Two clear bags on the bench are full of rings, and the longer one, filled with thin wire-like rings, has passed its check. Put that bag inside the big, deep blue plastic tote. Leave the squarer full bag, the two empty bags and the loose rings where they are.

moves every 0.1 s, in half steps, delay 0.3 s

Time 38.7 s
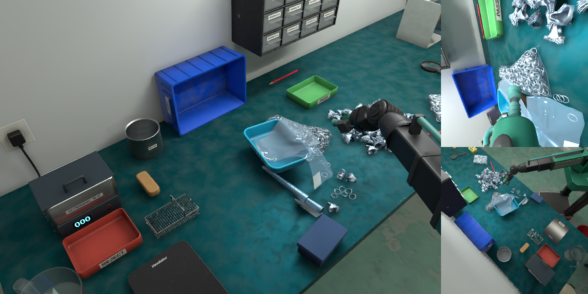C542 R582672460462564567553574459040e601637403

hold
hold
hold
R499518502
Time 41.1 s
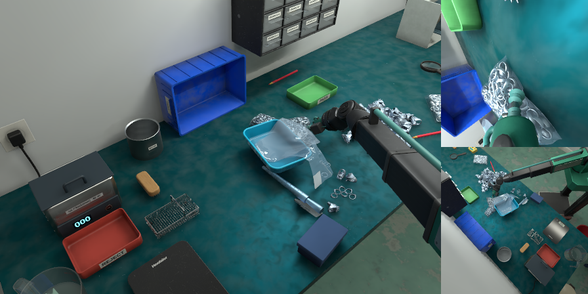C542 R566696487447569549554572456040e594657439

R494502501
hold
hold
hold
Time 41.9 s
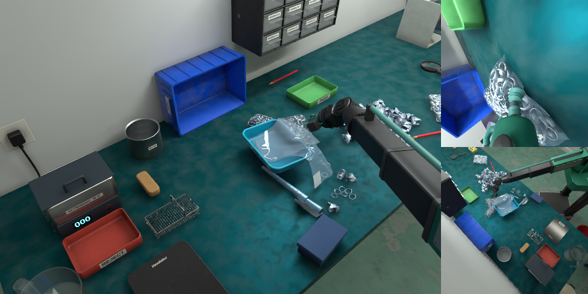C542 R565695489447569549553572456040e593657441

hold
hold
hold
hold
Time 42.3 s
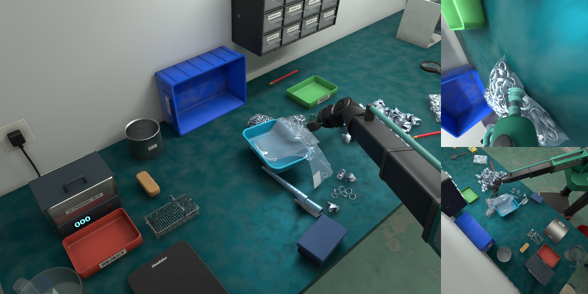C542 R565695489447569549553572456040e593657441

hold
hold
hold
hold
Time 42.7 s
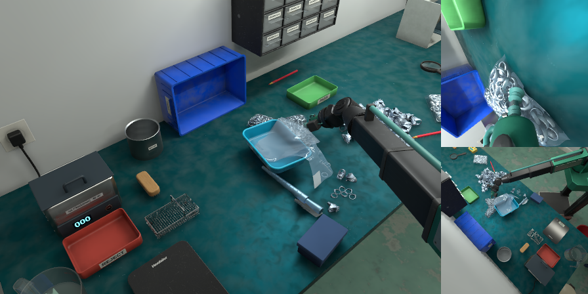C542 R565695489447569549553572456040e593657441

hold
hold
hold
hold
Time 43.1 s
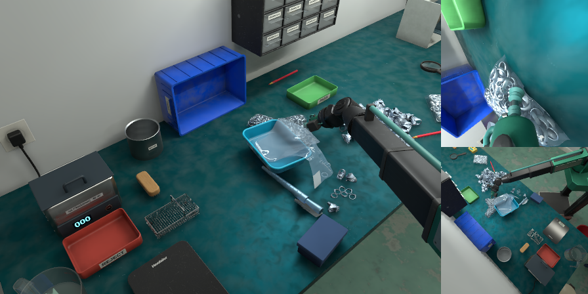C542 R565695489447569549553572456040e593657441

hold
R480502512496494502500
R465502523492490504500
R459502528492488504500
R455502525492488504500
R454502524492488504500
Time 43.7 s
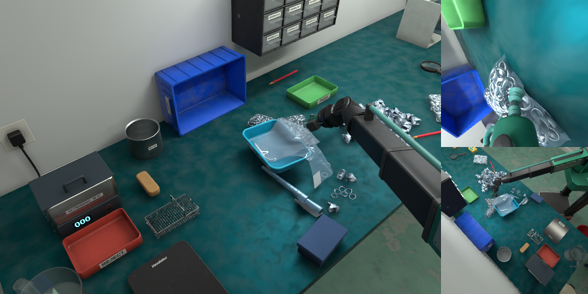C542 R564695489446569547554572456040e592657442

R454502521492490504500
R452500520495492503500
R451500519496492502500
R452500517496492502500
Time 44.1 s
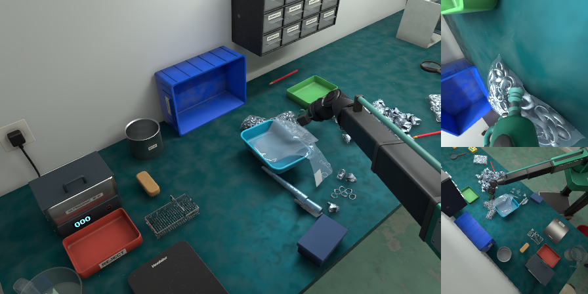C542 R556696495440570538556571457040e587657452

R452500514496494502500
R448500516497494503500
R449502515497494503500
R452502514497496503500
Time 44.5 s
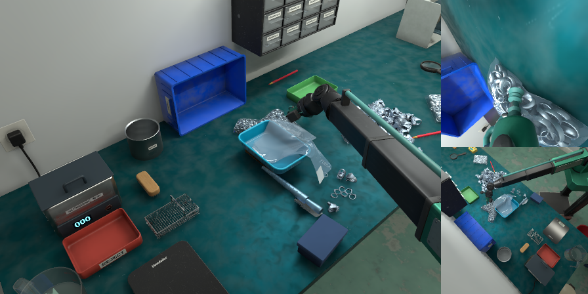C542 R546696500436571531557570458040e579657461

R454500511497496503500
R468500507
R483502502
hold
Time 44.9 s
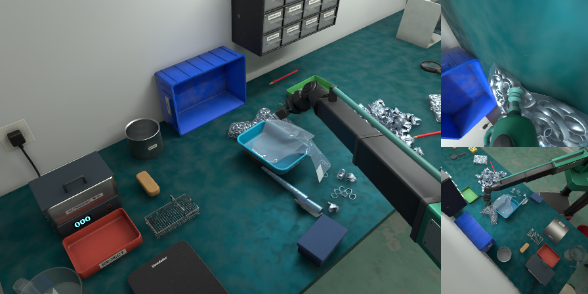C542 R537696503434570528558571459040e573657465

hold
hold
hold
hold
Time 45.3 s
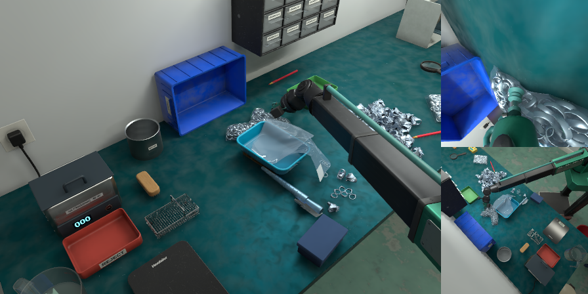C542 R533696504433570526558571459040e570657467

hold
hold
hold
hold
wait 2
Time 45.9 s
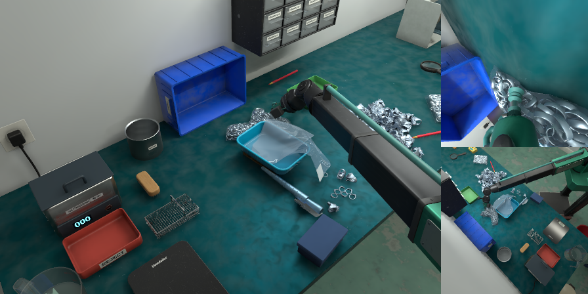C542 R533696504433570526558571459040e570657467

hold
R476500504500498503500
R457500511502498504500
R449502515502498504500
R450502513502498504500
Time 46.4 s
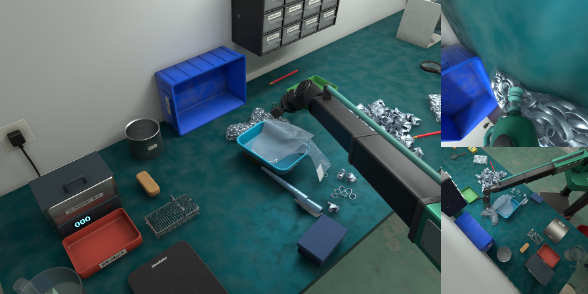C542 R533696504433570526558571459040e570657467

R447502511502498504500
R447502508501500506500
R445500506
R446502505502502504500
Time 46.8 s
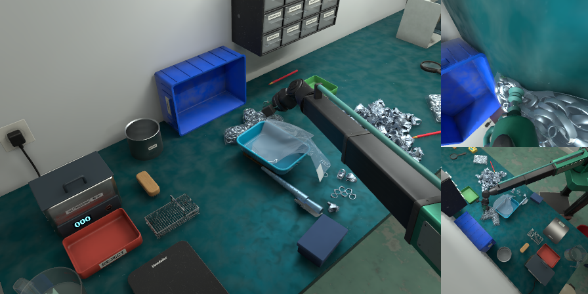C542 R524695507430567526556573461040e561658471

R446500505
R452498502502502501500
R466492500501506498500
R483482496501508493500
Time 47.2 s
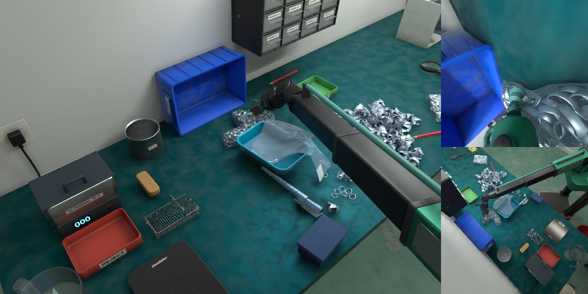C542 R514695509429565526554575462040e555659472

R506468489500510487500
R523458482500512484500
R526454472497514479500
R521454463492514475500
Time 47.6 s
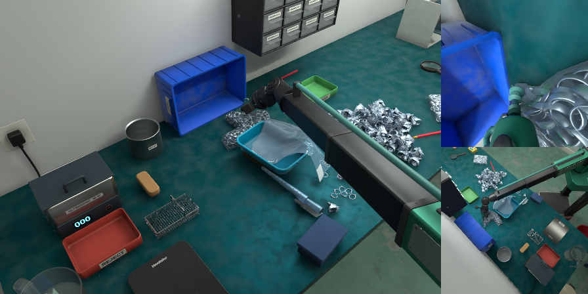C542 R508692509432567529555573460040e548654470

R513456456489514473500
R509460455487514471500
R506460453486514470500
R505464457487514471500
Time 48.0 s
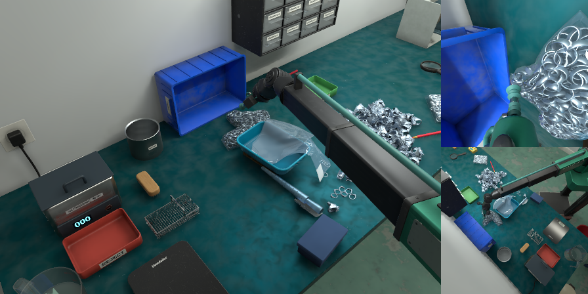C542 R513682502447578532562562451040e545640462

R499476473491508482500
hold
R500500500
R500500500500500500500
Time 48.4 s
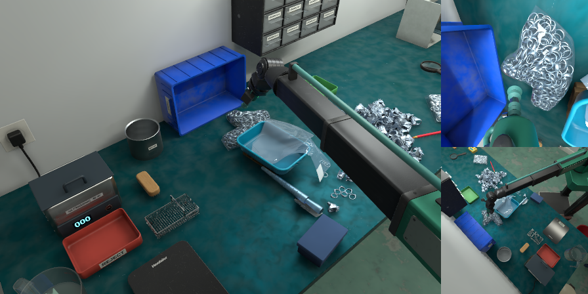C542 R514674493468590529567543440040e538629455

R506500499
R537504502495496509500
R570508506487490518500
R587510508485488521500
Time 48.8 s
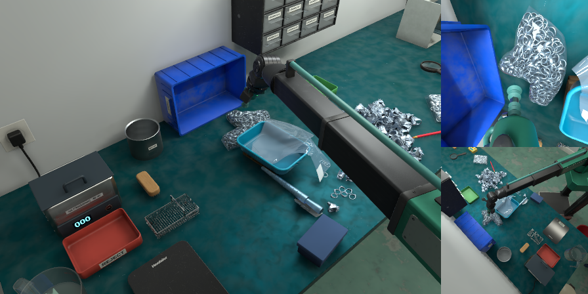C542 R514674492469591528567542439040e538628455

R586510506485488518500
R576514503485490518500
R564522501486492517500
R547534497488494514500
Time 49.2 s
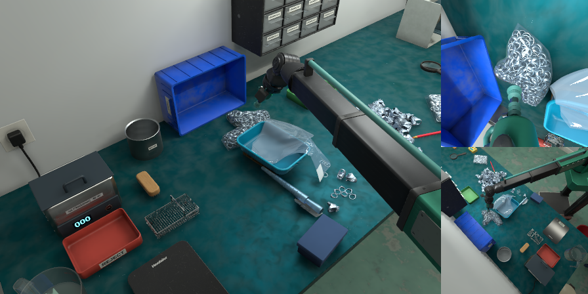C542 R529675494456588518566545440040e559632462

R534544494488496511500
R522548492490498509500
R512544495492498506500
R505544497495498503500
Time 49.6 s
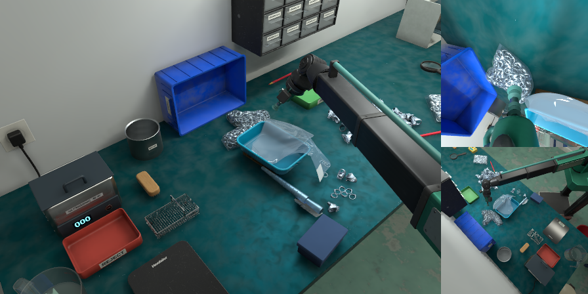C542 R540680493446584508564547439040e571637465

R500538500
R492532501
R480524502500498500500
R469514503500496500500
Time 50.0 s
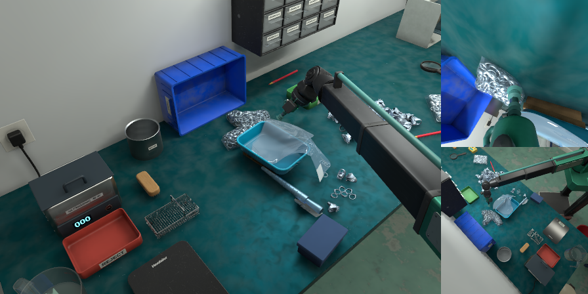C542 R544690492442581501563546437040e576647467

R463504503500496500500
R458500504500496500500
R455500504500496500500
R455500504502494501500
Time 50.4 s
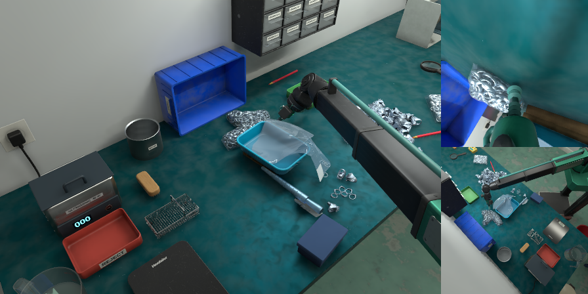C542 R539696493441581500564546439040e571652469

R452500504502494501500
R449500505503492500500
R451500503503492500500
R457496501503492500500
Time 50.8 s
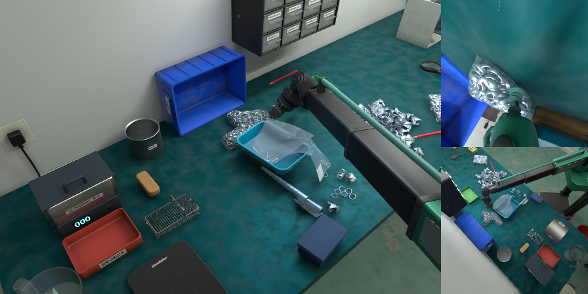C542 R532696494441581499566547441040e565652470

R467488502503494500500
R482476500506498499500
R496464499507502498500
R503456497506506492500
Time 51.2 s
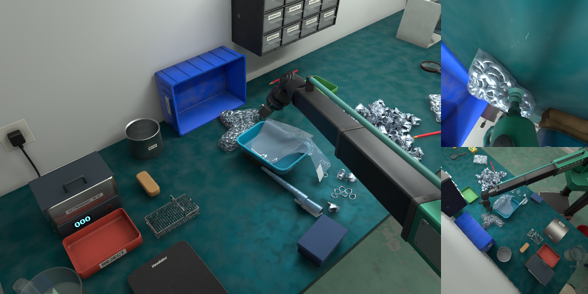C542 R522695494441581497569548446040e555651472

R499452494507512488500
R495450491508516481500
R491450490510518475500
R488452490510518472500
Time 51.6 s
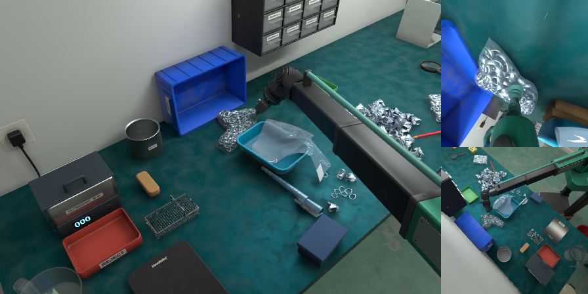C542 R520687494444583502570548446040e553642468

R489456491510518472500
R492470494507512482500
hold
R497500500
